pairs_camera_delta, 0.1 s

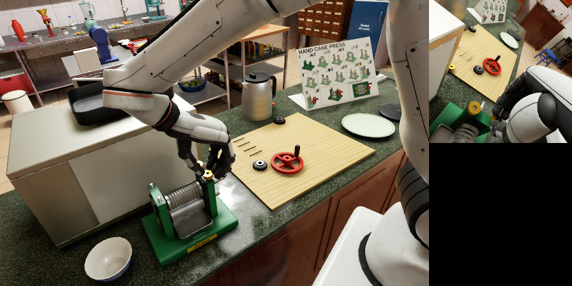R -22 64 667, 10 83 55, 86 -35 37, 11, tips 22 51 175, 30 82 177, 6 85 178, -18 79 173, -39 82 155. Base. Camera 626, -9 -82 -56

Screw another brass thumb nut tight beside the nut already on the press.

position x=+0 y=-4 z=-2 rotation rx=-0.1 ry=+0.0 rz=-0.1 grip=-5 thumb thumb_x=+0 thumb_y=+2 thumb_z=+0 index index_x=+0 index_y=-3 index_z=+0 middle middle_x=+0 middle_y=-3 middle_z=-1 ring ring_x=+0 ring_y=+1 ring_z=+0 little little_x=+0 little_y=+1 little_z=+0 | base forward=+0 left=+0 turn_left=+0.0
